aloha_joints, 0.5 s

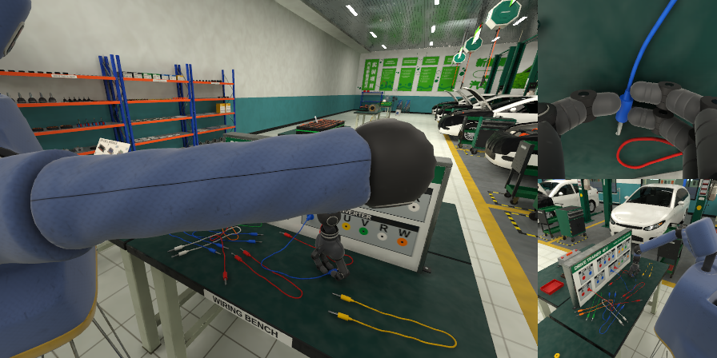R joints 101 32 -123 94 -57 -1 60, 863 -214 5, 18 1 -98, -2 100 1, 8, tips 0 -18 159, 15 12 159, -15 12 161. Torso joints 718. Base. Camera 257 -688 642, 53 78 -34, 83 -56 1
[1.759, 0.567, -2.154, 1.633, -0.987, -0.026, 1.041, 0.05, 0.000, -0.018, 0.159, 0.015, 0.012, 0.159, -0.015, 0.012, 0.161, 0.718, 0.000, 0.000, 0.000]

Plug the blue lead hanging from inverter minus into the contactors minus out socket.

[1.764, 0.568, -2.150, 1.640, -0.994, -0.025, 1.045, 0.00, 0.000, 0.003, 0.146, 0.015, -0.003, 0.151, -0.015, -0.004, 0.151, 0.718, 0.000, 0.000, 0.000]
